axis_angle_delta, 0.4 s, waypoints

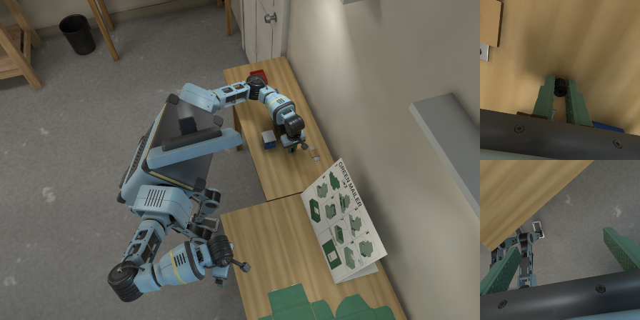R 349 -421 270, 0 0 -100, 0 -100 0, 110. L 511 275 14, 1 0 -100, -84 -54 -1, 16. Base. Camera 535 -773 1645, -14 50 -86, 98 20 -4

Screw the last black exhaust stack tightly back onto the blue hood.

left position: 0.0 0.1 2.0; rotation: 0.00 0.00 1.00 7.5; gripper: 0.0
base: 0.0 0.0 0.0
